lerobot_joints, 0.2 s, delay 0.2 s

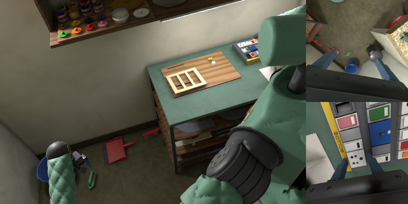R joints 11 92 -57 74 108 -47 100, 428 -971 883, 0 0 -100, 83 -56 0, 55. L joints 28 68 -30 112 72 -97 32, 648 499 1094, 0 0 -100, 0 100 0, 110. Torso joints 887. Base. Camera 16 539 2076, 49 -43 -76, -76 -64 -12
{"right_j1.pos": 11.4, "right_j2.pos": 91.5, "right_j3.pos": -56.8, "right_j4.pos": 73.7, "right_j5.pos": 108.0, "right_j6.pos": -47.1, "right_j7.pos": 100.0, "right_grip.pos": 50, "left_j1.pos": 28.1, "left_j2.pos": 67.8, "left_j3.pos": -30.3, "left_j4.pos": 112.4, "left_j5.pos": 71.8, "left_j6.pos": -96.8, "left_j7.pos": 32.1, "left_grip.pos": 100, "t1.pos": 886.7, "forward.pos": 0.0, "left.pos": 0.0, "turn_left.pos": 0.0}

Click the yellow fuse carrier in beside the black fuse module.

{"right_j1.pos": 13.5, "right_j2.pos": 93.0, "right_j3.pos": -53.8, "right_j4.pos": 78.4, "right_j5.pos": 103.5, "right_j6.pos": -51.1, "right_j7.pos": 97.5, "right_grip.pos": 42, "left_j1.pos": 28.1, "left_j2.pos": 67.7, "left_j3.pos": -30.3, "left_j4.pos": 112.3, "left_j5.pos": 71.7, "left_j6.pos": -96.9, "left_j7.pos": 32.1, "left_grip.pos": 100, "t1.pos": 886.4, "forward.pos": 0.0, "left.pos": 0.0, "turn_left.pos": 0.0}
